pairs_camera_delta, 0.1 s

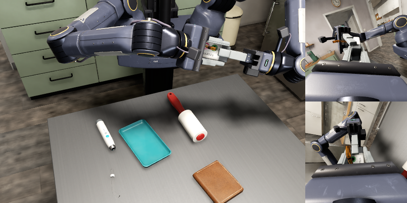R 186 -131 757, 89 7 45, -20 95 25, 43. L 190 -136 770, -98 -21 -3, 2 -26 96, 26. Camera 710, 1 -72 -69

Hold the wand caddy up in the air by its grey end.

R: position x=+0 y=-1 z=+0 rotation rx=+0.0 ry=-0.1 rz=-0.1 grip=+17 | L: position x=+0 y=+0 z=+0 rotation rx=+0.0 ry=-0.1 rz=-0.1 grip=-26
